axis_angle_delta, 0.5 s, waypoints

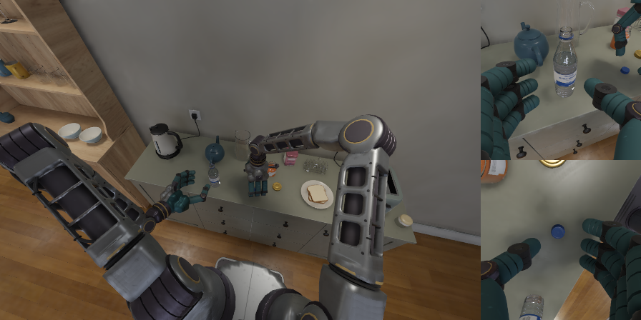R 635 69 939, -2 -1 -100, -94 -35 2, 71, tips 0 -51 232, 37 48 235, 0 48 235, -37 48 235. L 524 377 1023, 88 -30 -36, -32 -95 -1, 82, tips 0 56 232, 37 -54 235, 0 -54 234, -37 -54 234. Camera 50 22 1928, 60 14 -79, 23 -97 0

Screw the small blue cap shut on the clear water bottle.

right position: 0.0 0.0 0.0; rotation: 0.31 0.60 -0.74 0.2; gripper: 7.1; thumb: 0.0 -0.1 0.0; index: 0.0 0.0 0.0; middle: 0.0 0.0 0.0; ring: 0.0 0.0 0.0
left position: 1.2 -0.8 -3.3; rotation: -0.62 -0.73 -0.29 2.3; gripper: 8.2; thumb: 0.0 0.0 0.0; index: 0.0 0.0 0.0; middle: 0.0 0.0 0.0; ring: 0.0 -0.1 0.0
